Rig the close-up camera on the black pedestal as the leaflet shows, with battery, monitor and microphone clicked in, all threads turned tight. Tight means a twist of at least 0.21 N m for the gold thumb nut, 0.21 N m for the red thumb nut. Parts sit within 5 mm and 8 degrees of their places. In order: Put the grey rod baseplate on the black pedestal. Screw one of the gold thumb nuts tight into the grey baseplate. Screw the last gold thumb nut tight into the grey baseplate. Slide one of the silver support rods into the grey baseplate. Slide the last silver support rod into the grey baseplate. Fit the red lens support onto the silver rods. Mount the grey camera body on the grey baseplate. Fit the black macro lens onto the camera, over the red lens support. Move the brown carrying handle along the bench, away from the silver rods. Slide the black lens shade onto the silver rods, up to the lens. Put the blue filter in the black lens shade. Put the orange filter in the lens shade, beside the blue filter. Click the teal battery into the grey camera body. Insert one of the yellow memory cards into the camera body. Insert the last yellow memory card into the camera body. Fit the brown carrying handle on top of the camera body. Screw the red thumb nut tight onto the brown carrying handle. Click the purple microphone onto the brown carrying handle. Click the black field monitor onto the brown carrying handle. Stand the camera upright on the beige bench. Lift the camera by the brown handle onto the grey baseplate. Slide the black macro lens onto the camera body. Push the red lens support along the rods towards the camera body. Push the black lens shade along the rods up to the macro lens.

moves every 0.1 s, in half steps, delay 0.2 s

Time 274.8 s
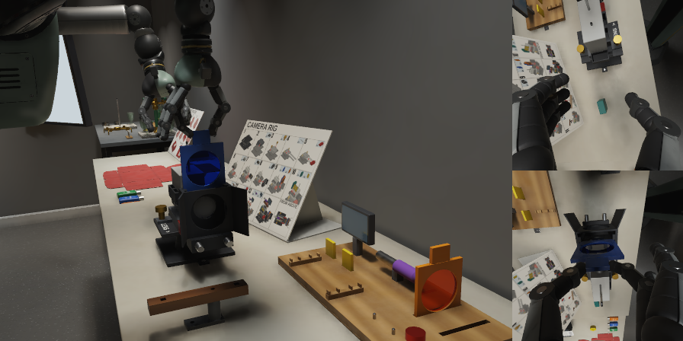C512 R475529486497600500406497465028t500476644i523577645m500522646r477578645e505430422 L444533570525588459403522487079t500549645i523452647m500452647r477452647e354462582

R500516497e499504510
R500528497
R498534499
R498536499
R500536497
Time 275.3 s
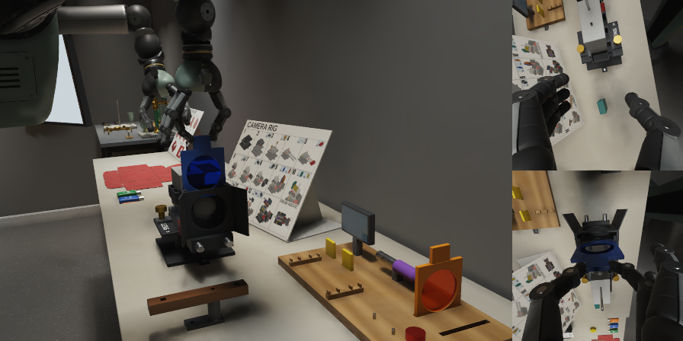C512 R475535486497600500406497465028t500476644i523577645m500522646r477578645e506432425 L444533570525588459403522487079t500549645i523452647m500452647r477452647e354462582

R498538496
R498538496
R498538499
R498536499
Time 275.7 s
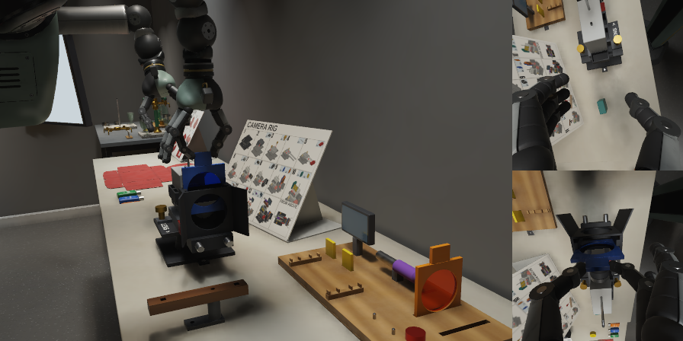C512 R475544486497600500406497465028t500476644i523577645m500522646r477578645e507438427 L444533570525588459403522487079t500549645i523452647m500452647r477452647e354462582

R498528496
R498520496t500539478m500443453
hold
hold
